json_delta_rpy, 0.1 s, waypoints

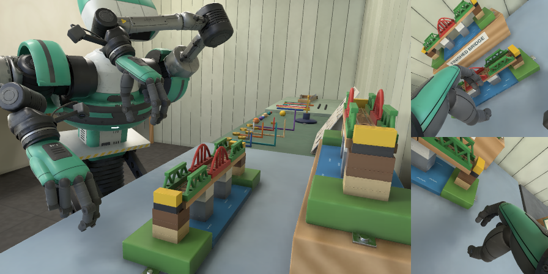R 472 -288 68, 1 0 -100, 98 20 1, 50, tips 15 14 125, 24 80 125, 6 79 125, -10 40 66, -22 39 60. L 410 -106 216, 3 0 -100, -92 -39 -3, 50, tips 15 -14 124, 24 -79 126, 6 -79 125, -10 -41 66, -21 -40 59. Base. Camera 972 -464 331, -69 68 -23, 70 72 2

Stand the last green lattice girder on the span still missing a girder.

{"right": {"position": {"x": 0.7, "y": 0.1, "z": -0.8}, "rotation": {"roll": -0.1, "pitch": -0.1, "yaw": 0.5}, "thumb": {"thumb_x": 0.2, "thumb_y": 0.0, "thumb_z": 0.1}, "index": {"index_x": 0.0, "index_y": -0.8, "index_z": 0.2}, "middle": {"middle_x": 0.0, "middle_y": -0.3, "middle_z": 0.1}, "ring": {"ring_x": 0.1, "ring_y": 0.2, "ring_z": -0.3}, "little": {"little_x": 0.2, "little_y": 0.0, "little_z": 0.1}}, "left": {"position": {"x": -4.1, "y": 1.0, "z": 1.1}, "rotation": {"roll": 0.0, "pitch": 0.7, "yaw": 0.0}, "thumb": {"thumb_x": -0.4, "thumb_y": 0.2, "thumb_z": 0.0}, "index": {"index_x": 0.0, "index_y": -0.1, "index_z": 0.0}, "middle": {"middle_x": 0.0, "middle_y": 0.3, "middle_z": -0.1}, "ring": {"ring_x": 0.0, "ring_y": 0.0, "ring_z": 0.2}, "little": {"little_x": 0.3, "little_y": 0.0, "little_z": 0.0}}, "base": {"forward": -0.2, "left": 0.2, "turn_left": 0.0}}
